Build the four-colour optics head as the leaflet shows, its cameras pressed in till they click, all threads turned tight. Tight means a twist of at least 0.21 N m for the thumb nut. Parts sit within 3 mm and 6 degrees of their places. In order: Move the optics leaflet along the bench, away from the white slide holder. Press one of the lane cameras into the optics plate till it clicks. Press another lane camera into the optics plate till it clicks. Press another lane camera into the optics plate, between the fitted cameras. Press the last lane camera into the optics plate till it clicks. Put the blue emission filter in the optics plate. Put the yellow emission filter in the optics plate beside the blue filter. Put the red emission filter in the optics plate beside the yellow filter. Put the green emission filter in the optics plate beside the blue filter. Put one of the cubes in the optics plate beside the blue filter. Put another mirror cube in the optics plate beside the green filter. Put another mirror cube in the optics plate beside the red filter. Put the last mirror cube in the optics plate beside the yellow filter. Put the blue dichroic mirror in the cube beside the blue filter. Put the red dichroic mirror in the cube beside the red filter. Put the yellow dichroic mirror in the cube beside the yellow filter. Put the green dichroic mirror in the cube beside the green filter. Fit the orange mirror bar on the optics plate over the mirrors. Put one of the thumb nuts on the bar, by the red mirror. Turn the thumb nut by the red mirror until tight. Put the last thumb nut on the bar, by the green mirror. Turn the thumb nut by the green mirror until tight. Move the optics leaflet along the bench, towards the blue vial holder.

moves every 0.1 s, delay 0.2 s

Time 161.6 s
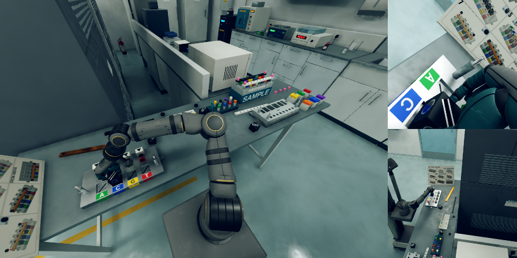C546 R418630306499600501412499452023t512514604i512561605m506538553e518582332

R500503500
R501504500499500500500
R501504500
R501505500
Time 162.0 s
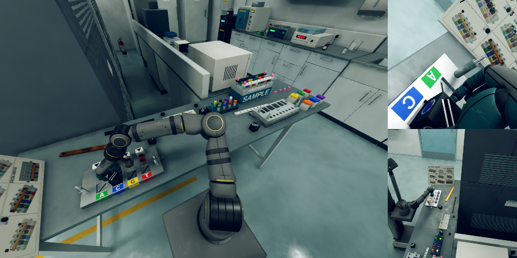C546 R418631306499600500412499452022t512514604i512561605m506538553e518582332

R501505501
R501505501
R501504501
hold
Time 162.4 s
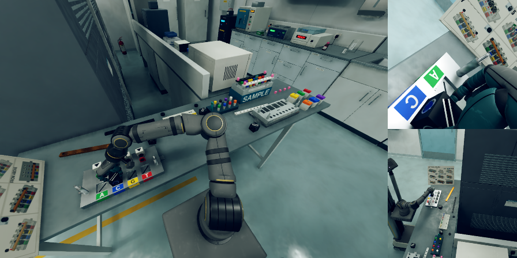C546 R418633306499600500412499452022t512515604i512561606m506538553e518583332

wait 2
Rt500508499i501491498
R501500501t500500501i500499500
Rt500499500i500501500
Rt500498500i500501500
Ri500502500
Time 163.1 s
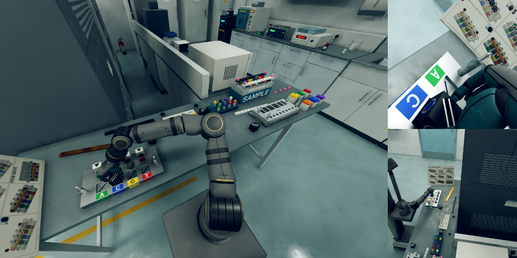C546 R418633306499600500412499452025t512513605i512563606m506538553e518583332

Rt500497500i500502500
Rt500495500i500507500m500499504
R500499500t501497500i501506500m500498506
Ri501504500m500498506
Rm500500506
R500495500
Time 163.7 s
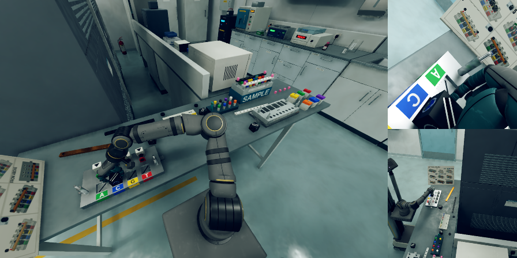C546 R418633306499600500412499452031t512509604i512570606m506537557e518583332

R501486500
R503478505
R506474514500502500500m500500501
R512475527500504500500
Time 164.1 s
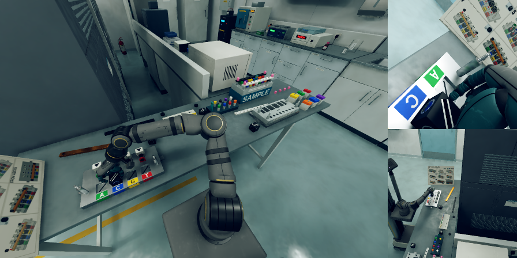C546 R418630306499600500412499452032t513509604i513570606m506537561e518582332

R518480541500506500500e520503502
R523486552500507500500e524507504
R525492559500508499500e524509504
R526495561500508499500t500498500i500502500e522509503
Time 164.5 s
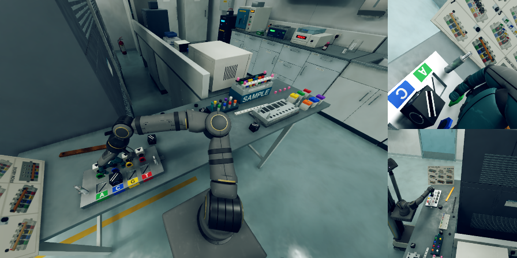C546 R423623317499600500410499457032t513509604i513570606m506537562e524582332

R526498561500508499500e519509502
R527499561500508499500e517509502
R527500561501508499500e515509502
R526502561501508500500
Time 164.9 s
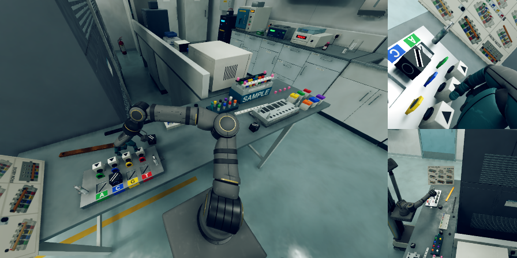C546 R431622337499600500406499465034t513507604i513572606m506537562e531585333

R525505559501508500500
R522508552500507500500
R517511540500506499500
R511510526500504499500
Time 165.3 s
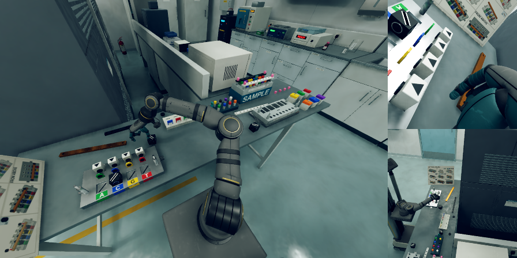C546 R439623357499600500403499474034t513507604i513572606m506537562e534589334

R506507513
hold
hold
hold
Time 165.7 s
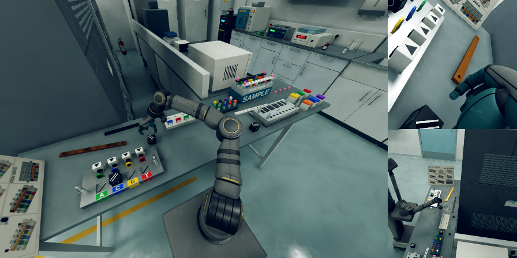C546 R442626364500600500403500477034t513507604i513572606m506537562e534590335

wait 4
R500500500
hold
hold
R500508501500502500500
R499515502500503501500
R500522502500504500500
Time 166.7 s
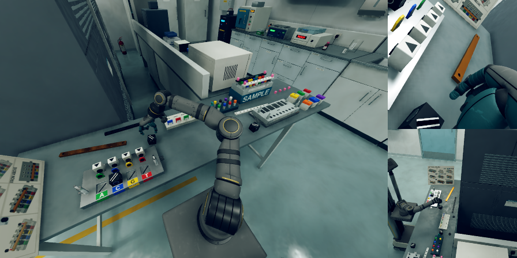C546 R442627364500600500402500479034t513507604i513572606m506537562e534590335

R500523502t500503500i500498500
R500522501500502500500t500505500i500496500e504509502
R500519500t500505500e503511503
R500512500t500505500i500496500e503508502
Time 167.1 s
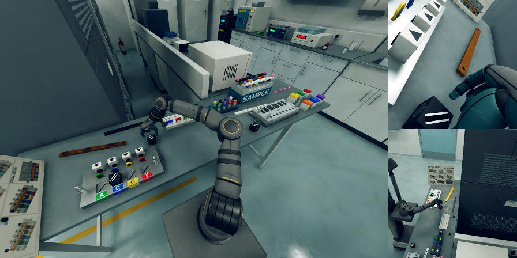C546 R442635364500600500402500482030t513510604i513570606m506537562e536592335

Rt500504500i500495500
Rt500504500i500495500
Rt500504500i500495500
R500500500t500499500i500494500
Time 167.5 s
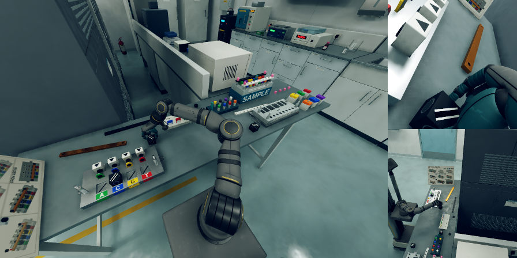C546 R442637364500600500402500482024t513514605i513564606m506537562e536594336

Rt500503499i500495499
Rt500510499i501490498m500500498
Rt501518497i502486497m500500497
R500494500500501500500i502485497
R500484500500502500500t501518496i502484496m500500497
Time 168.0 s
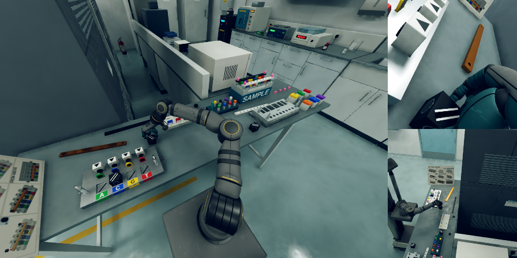C546 R442637364500600500402500482022t513514604i513562605m506537561e536594336

R499470498500507500500m500500497
R497457495500513500500i501483496
R493449487500518500500m500500497
R488446478500521500500
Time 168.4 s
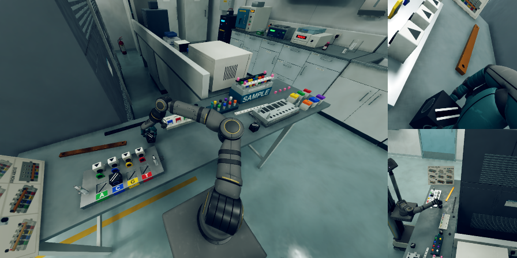C546 R441627363500600500400500491021t513515604i513562605m506537557e536590334

R482451469500523500500e496457475
R477459460500523501500i503483496m500500498e492457472
R473470453500523501500e487458469
R470480448500523501500e482457464
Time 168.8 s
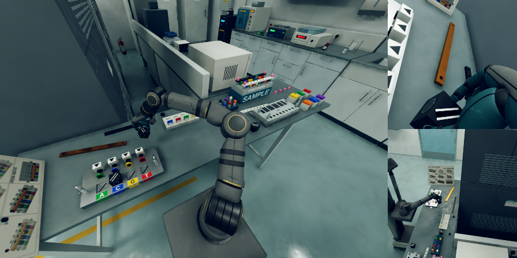C546 R436613355500600500401500514021t513515604i512562605m506537555e535575326

R469488446500523500500m500501498e476459460
R468494445500523500500e471462457
R468497445500523500500e467466455
R468500445500523500500e463471454
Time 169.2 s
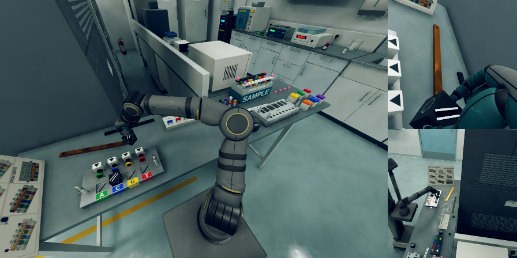C546 R425607335500600501409500542022t513515604i513562605m506538552e528561314

R468503445500523501500e461479456
R468506445500524501500e459487463
R469511447500524501500e458497476
R471519449500524501500e455505488
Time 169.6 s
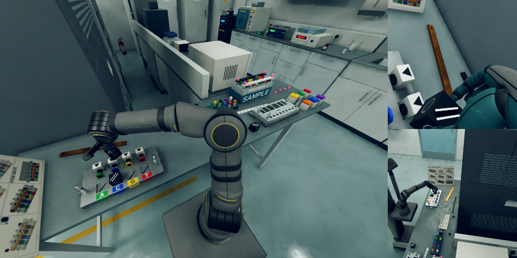C546 R414609316501600500424500565022t513515604i513562605m506538552e516553299

R474529456500523501500e453512497
R479540464500522501500e453517501
R485544474500519501500
R492541485501515500500
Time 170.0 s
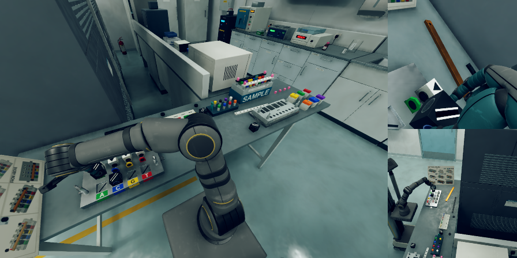C546 R407617303500600500441500581022t513515604i513562605m506538552e501556297

R497530493500510500500
hold
R501506500
hold
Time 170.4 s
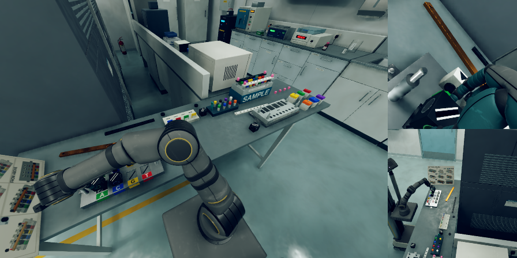C546 R405629299501600501453500588022t513515604i513562605m506538552e493560297

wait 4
R501499501
hold
hold
R502499501
R502501501501501500500
R502503501
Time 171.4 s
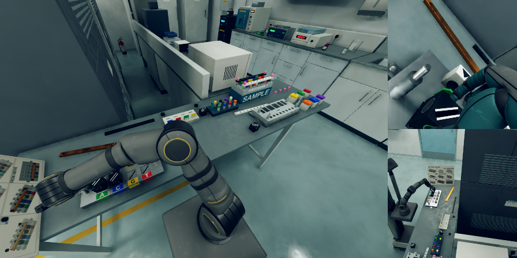C546 R405629299500600500453500588022t513515604i513562605m506538552e492561297

R501504501
R501504501500501500500
R501504501
R501504501
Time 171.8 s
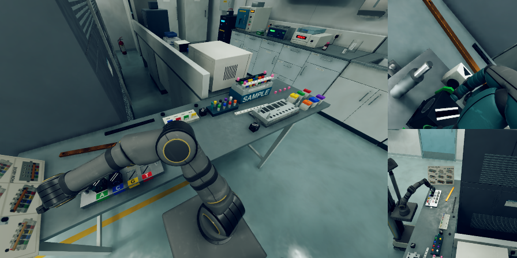C546 R405631299501600501454499589022t513515604i513562605m506538552e492561297

R500504501
R501505501
R501506502
R502506502
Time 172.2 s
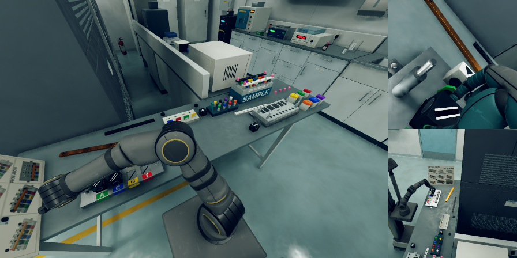C546 R405632299500600501455499589022t513515604i513562605m506538552e491561297

R501499501500500500500
R502498502
hold
hold
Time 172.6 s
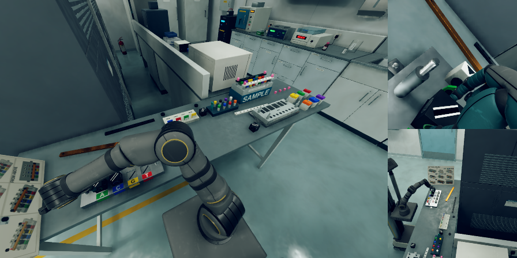C546 R405632299500600501454499589022t514515604i513562605m506538552e491561297

hold
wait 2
R501501501
R501502501
R501504501
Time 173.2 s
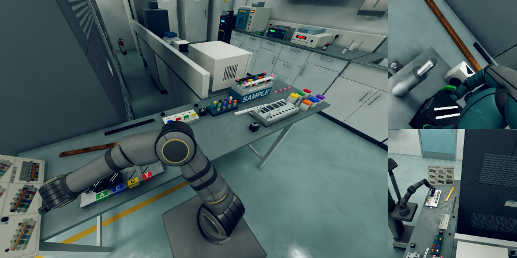C546 R405632299500600501454499589022t514515604i513562605m506538552e492561297

R502505501
R502506502
R502506502
R502506502
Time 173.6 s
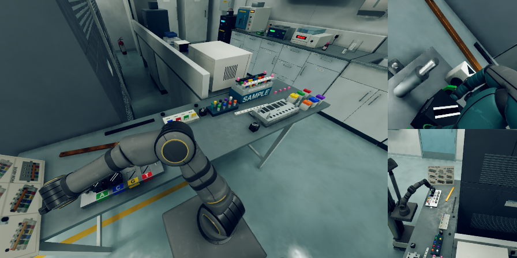C546 R405633299500600501454499589022t514515604i513562605m506538552e491561297

hold
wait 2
Rt500512498i501488498
Rt500504500i500497500
R502502502t500499500i500501500
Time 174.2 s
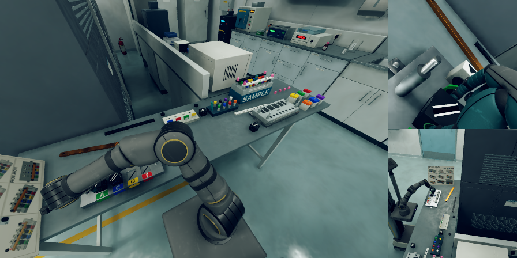C546 R405633299500600501454499589022t514515604i513562605m506538552e491561297

Rt500499500i500501500
Rt500498500i500502500
Rt500498500i500502500
Rt499495500i500505500m500499502
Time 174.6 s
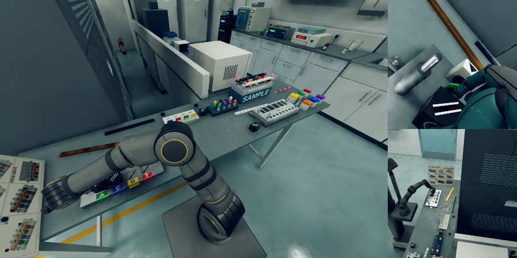C546 R405634299500600501454499589026t515512604i513565606m506538552e491561297

Rt499496500m500499506
Rt499498500m500498506
Rm500499506
R501494500t499500500i499501500m500500505
R501484501
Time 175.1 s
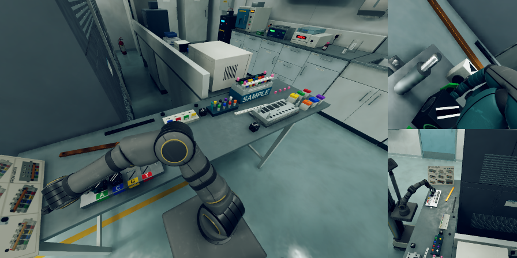C546 R405634299500600501454499589031t514509604i513569605m506536558e491561297

R506476506
R514472516
R525474528
R536480541
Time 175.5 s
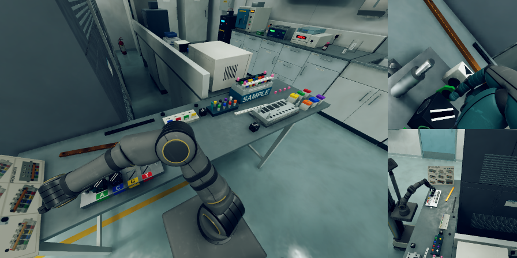C546 R407628301500600501454499589031t513509604i512569606m506537562e494559296

R544486549t499498500i500503500e545479485
R548492553
R549496554
R549498554t500499500
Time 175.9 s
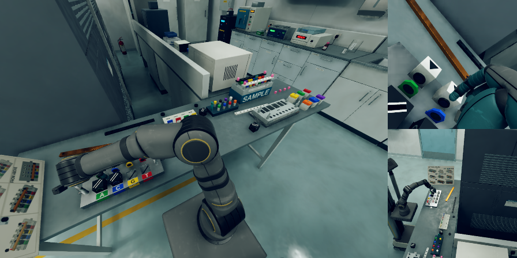C546 R419622316500600501454499589033t513508605i512571606m506537562e509552292

R549499555
R549499555
R549500556
R549500556
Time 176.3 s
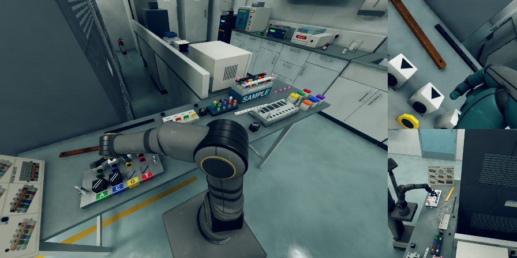C546 R433622331500600501454499589035t512507605i512572606m506537562e516549280

R550499556
R550499555500500500500
R550499555
R549500555
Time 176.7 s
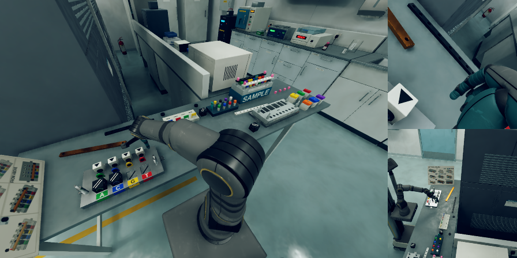C546 R448622350500600501454499589035t512507605i512572606m506537562e517548278

R549500555
R549500554
R549500554
R549500554e520509536
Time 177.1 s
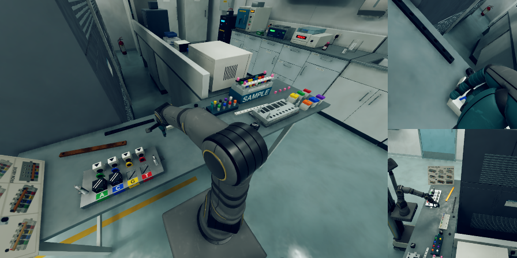C546 R464622368500600500454500589035t512507605i512572606m506537562e520549286

R549501555
R549500555500501500500
R549500554
R549500554
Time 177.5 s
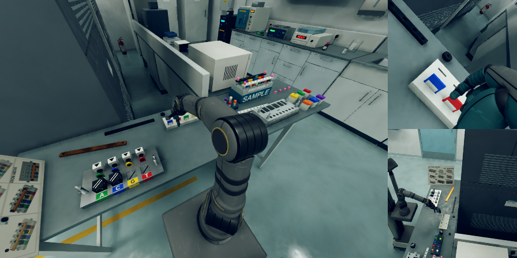C546 R480622386500600500454500589035t512507605i512572606m506537562e527552298

R549501554500500500500
R549502554
R549503554
R548505554
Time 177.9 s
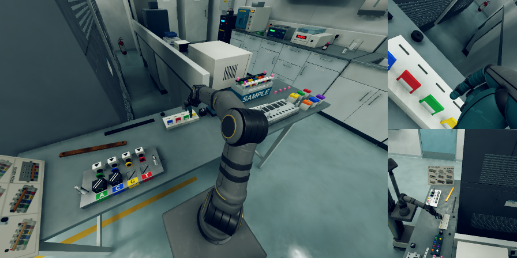C546 R498622407500600500455500589035t512507605i512572606m506537562e534560311

R542508547
R534512537
R522512524
R512508513
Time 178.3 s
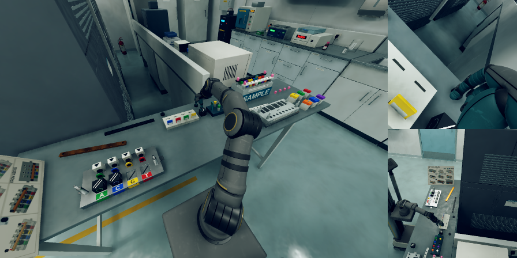C546 R512624423500600499454501589035t512507605i512572606m506537562e538573324

hold
hold
hold
hold
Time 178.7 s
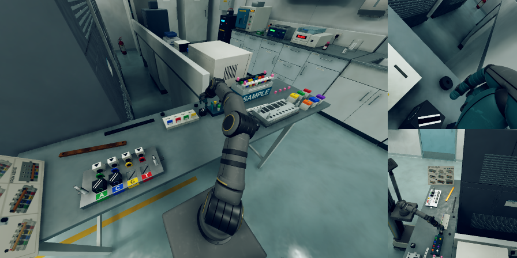C546 R515626426500600500455500589035t512507605i512572606m506537562e538577326

hold
R499499500
R498499499
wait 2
R500500500
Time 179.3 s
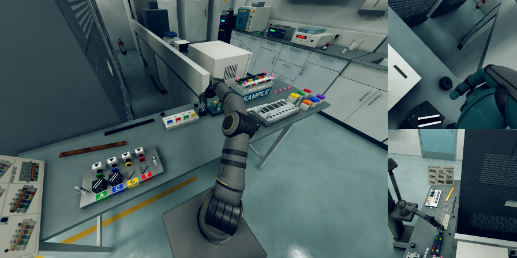C546 R515626426500600500455500589035t512507605i512572606m506537562e538576326

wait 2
R500507502
R501515503500499500500
R501521503
R501522502t500503500i500498500
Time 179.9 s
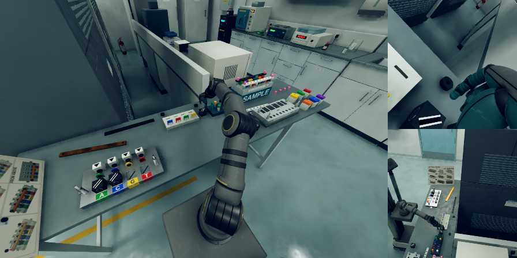C546 R515628426500600500455500589035t512507605i512572606m506537562e538577327

R500521501500499500500t500505500i500496500
R500518500
R500512500t500504500i500496500
R500506500t500504500i500495500
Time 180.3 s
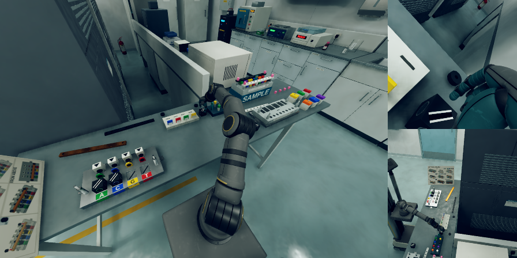C546 R515636427500600500453500588029t513511605i512569606m506537562e539579328

Ri500495500
Rt500504500i500495500
Rt500504500i500494500
Rt500502500i500497500
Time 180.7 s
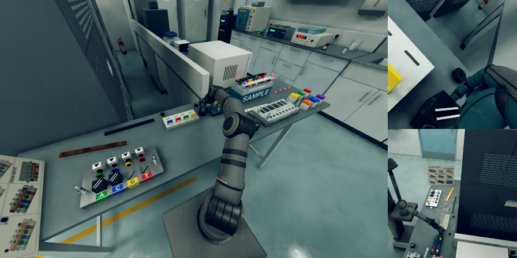C546 R515637427500600500453500588023t513514605i512563606m506537562e539580328

Rt500508499i501491499m500500499
Rt501514497i502485496m500500497
Rt501517497i502483496
Rt501518496i502482495m500500497e495498500
Ri502483496m500500497e491496500
Re487494500
R500491500m500500497
R500480500
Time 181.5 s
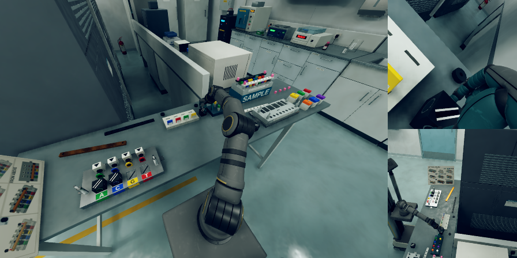C546 R515637427500600500453500588022t513515604i512562605m506537557e537578328

R499464498
R497450495m500500498
R493441490
R488437484
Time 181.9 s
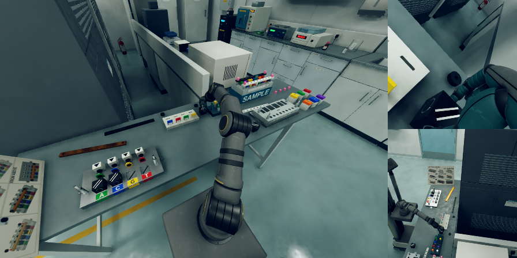C546 R515630427500600500453500588021t513515604i512562605m506537555e535576326

R482441474m500501499
R476448466
R471459457
R467469451
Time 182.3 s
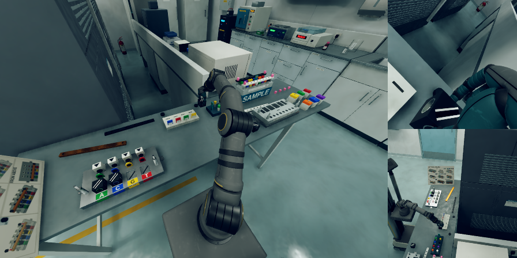C546 R511610421500600500453500588022t513515604i512562605m506537553e532567319

R464480446
R462489444
R462495443
R462498443
